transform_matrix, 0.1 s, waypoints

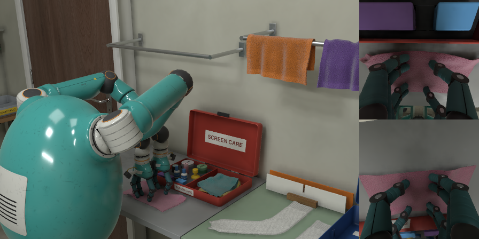R 322 7 19, 3 3 -100, 5 100 3, 38, tips 0 -28 146, 12 27 147, -12 27 147. L 405 -2 18, -2 2 -100, -5 -100 -2, 39, tips 0 28 146, 12 -28 147, -12 -27 147. Base. Camera -761 -1204 846, 70 65 -31, 67 -74 -4
right matrix: -0.998 0.048 0.026 0.322 0.049 0.998 0.027 0.007 -0.025 0.028 -0.999 0.019; gripper: 0.038; thumb: 0.000 -0.028 0.146; index: 0.012 0.027 0.147; middle: -0.012 0.027 0.147
left matrix: 0.999 -0.046 -0.019 0.405 -0.045 -0.999 0.024 -0.002 -0.020 -0.023 -1.000 0.018; gripper: 0.039; thumb: 0.000 0.028 0.146; index: 0.012 -0.028 0.147; middle: -0.012 -0.027 0.147
base: 0.000 0.000 0.000

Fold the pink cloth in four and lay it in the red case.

right matrix: -0.999 0.048 0.025 0.322 0.049 0.998 0.027 0.007 -0.024 0.028 -0.999 0.016; gripper: 0.039; thumb: 0.000 -0.029 0.146
left matrix: 0.999 -0.046 -0.020 0.405 -0.045 -0.999 0.026 -0.002 -0.021 -0.025 -0.999 0.014; thumb: 0.000 0.029 0.146; index: 0.012 -0.027 0.147; middle: -0.012 -0.028 0.147
